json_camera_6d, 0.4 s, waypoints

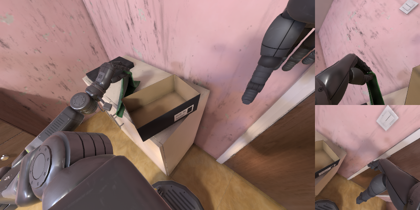R 180 -49 199, 11 64 76, 68 -60 42, 96, tips 15 -12 123, 21 106 124, 4 106 125, -13 107 122, -28 104 102. L -144 -158 523, 54 -36 76, -13 86 49, 0, tips 15 -37 126, 22 -51 126, 4 -49 126, -12 -47 122, -28 -49 109. Camera 483, -11 -64 -76
{"right": {"position": [0.180, -0.049, 0.199], "rotation": [-0.726, -0.469, 0.504, 0.680, -0.604, 0.416], "gripper": 0.096, "thumb": [0.015, -0.012, 0.123], "index": [0.021, 0.106, 0.124], "middle": [0.004, 0.106, 0.125], "ring": [-0.013, 0.107, 0.122], "little": [-0.028, 0.104, 0.102]}, "left": {"position": [-0.144, -0.158, 0.523], "rotation": [0.832, 0.360, -0.421, -0.125, 0.863, 0.490], "gripper": 0.000, "thumb": [0.015, -0.037, 0.126], "index": [0.022, -0.051, 0.126], "middle": [0.004, -0.049, 0.126], "ring": [-0.012, -0.047, 0.122], "little": [-0.028, -0.049, 0.109]}}

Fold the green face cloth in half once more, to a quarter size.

{"right": {"position": [0.180, -0.049, 0.199], "rotation": [-0.726, -0.470, 0.503, 0.680, -0.604, 0.417], "gripper": 0.096, "thumb": [0.015, -0.012, 0.123], "index": [0.021, 0.106, 0.124], "middle": [0.004, 0.106, 0.125], "ring": [-0.013, 0.107, 0.122], "little": [-0.028, 0.104, 0.102]}, "left": {"position": [-0.184, -0.153, 0.547], "rotation": [0.846, 0.342, -0.409, -0.115, 0.866, 0.486], "gripper": 0.000, "thumb": [0.016, -0.054, 0.120], "index": [0.020, -0.042, 0.122], "middle": [0.004, -0.043, 0.123], "ring": [-0.012, -0.047, 0.122], "little": [-0.028, -0.050, 0.109]}}
